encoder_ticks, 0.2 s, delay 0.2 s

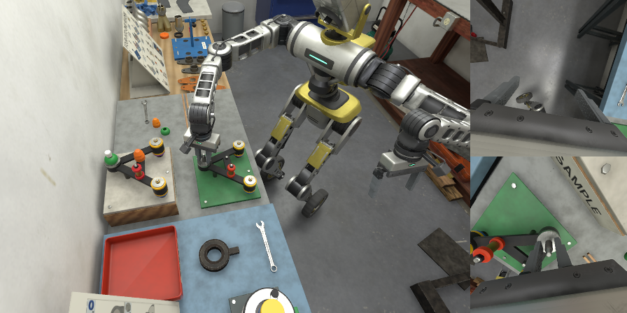R joints 86 10 -91 51 -92 86 11, 575 -78 92, 0 0 -100, 50 -87 0, 24. L joints 133 98 -113 129 -98 109 -92, 303 434 208, 13 22 -97, 87 -50 0, 110. Torso joints 324. Base. Camera 914 416 836, -45 -45 -78, -73 68 3
3031,2160,1012,2628,1007,3030,2178,24,3560,3166,761,3513,937,3286,1000,110,324,0,0,2048

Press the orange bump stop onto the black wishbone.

3039,2164,1015,2636,1009,3038,2179,24,3560,3167,761,3513,936,3286,1000,110,324,0,0,2048
